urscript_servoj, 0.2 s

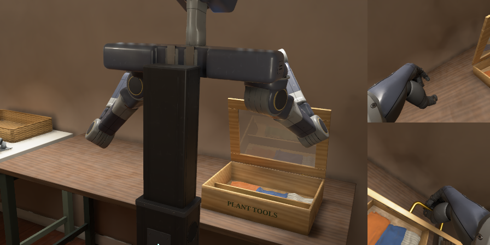R joints 21 63 -41 100 28 -109 35, 549 -139 1212, 4 0 -100, 100 -2 4, 0, tips 16 40 124, 22 51 125, 4 50 125, -13 54 121, -27 54 109. L joints 83 47 -50 122 62 -91 12, 425 325 1177, 17 -17 -97, -98 1 -18, 27, tips 15 -18 124, 15 -77 125, 7 -44 75, -10 -40 66, -21 -39 60. Torso joints 714. Base. Camera -1013 -499 1538, 86 44 -25, 46 -89 2
servoj([0.3711, 1.1056, -0.7127, 1.7439, 0.4843, -1.8993, 0.6077]) # right
rq_move(255) # right
set_thumb([0.016, 0.040, 0.124]) # right
set_index([0.022, 0.051, 0.125]) # right
set_middle([0.004, 0.050, 0.125]) # right
set_ring([-0.013, 0.054, 0.121]) # right
set_little([-0.027, 0.054, 0.109]) # right
servoj([1.4468, 0.8248, -0.8700, 2.1282, 1.0762, -1.5943, 0.2014]) # left
rq_move(182) # left
set_thumb([0.015, -0.018, 0.124]) # left
set_index([0.015, -0.077, 0.125]) # left
set_middle([0.007, -0.044, 0.075]) # left
set_ring([-0.010, -0.040, 0.066]) # left
set_little([-0.021, -0.039, 0.060]) # left
set_torso([0.714])
set_base([0.000, 0.000, 0.0000])

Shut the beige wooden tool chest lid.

servoj([0.3783, 1.0960, -0.7132, 1.7897, 0.4782, -1.9146, 0.6199]) # right
set_thumb([0.019, 0.063, 0.114]) # right
set_index([0.020, 0.037, 0.119]) # right
set_middle([0.004, 0.047, 0.123]) # right
set_ring([-0.012, 0.051, 0.120]) # right
set_little([-0.027, 0.051, 0.108]) # right
servoj([1.4502, 0.8227, -0.8691, 2.1303, 1.0780, -1.5954, 0.1990]) # left
rq_move(181) # left
set_base([0.000, 0.000, 0.0002])
